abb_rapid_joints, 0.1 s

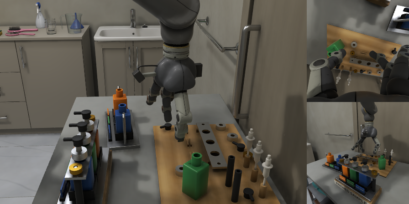R joints 5 41 28 90 -39 65 -105, 642 157 155, -1 1 -100, -47 88 1, 70, tips 0 -48 176, 30 122 160, 0 46 178, -30 124 157. Torso joints 832. Camera 748 -539 537, -20 89 -42, 98 22 0
MoveAbsJ [5.0,41.1,28.4,89.6,-39.2,64.7,-105.5], vmax, fine, tool0;
g_MoveTo 70.0;
Set_thumb [0.0,-47.8,175.7];
Set_index [30.3,121.7,159.7];
Set_middle [0.0,45.6,177.6];
Set_ring [-30.3,124.5,157.0];
Set_torso [831.9];

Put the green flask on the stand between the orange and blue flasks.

MoveAbsJ [9.3,45.1,30.1,83.3,-43.4,68.3,-126.6], vmax, fine, tool0;
g_MoveTo 70.7;
Set_thumb [0.0,-48.0,175.8];
Set_index [30.3,125.7,155.7];
Set_middle [0.0,45.9,177.6];
Set_ring [-30.3,124.5,156.9];
